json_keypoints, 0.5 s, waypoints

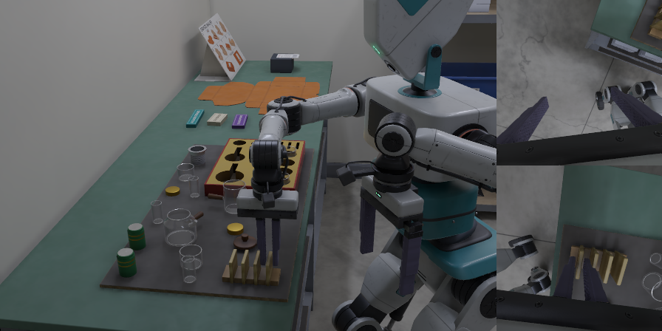R 494 94 66, -1 0 -100, 89 -46 -1, 17. L 366 369 189, 0 0 -100, 0 -100 0, 128. Base. Camera 863 1138 802, -27 -87 -41, -95 31 -3
{"right": {"points": [494.3, 94.1, 185.7, 477.3, 102.6, 65.8, 509.9, 85.9, 65.6]}, "left": {"points": [365.8, 368.7, 309.3, 365.7, 294.6, 189.4, 365.7, 442.6, 189.3]}, "base": [0.0, 0.0, 0.000]}

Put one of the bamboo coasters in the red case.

{"right": {"points": [494.7, 93.4, 177.8, 482.4, 99.8, 57.9, 506.1, 87.6, 57.8]}, "left": {"points": [365.1, 368.4, 309.1, 365.1, 294.3, 189.2, 365.0, 442.3, 189.0]}, "base": [-0.2, -0.1, 0.000]}
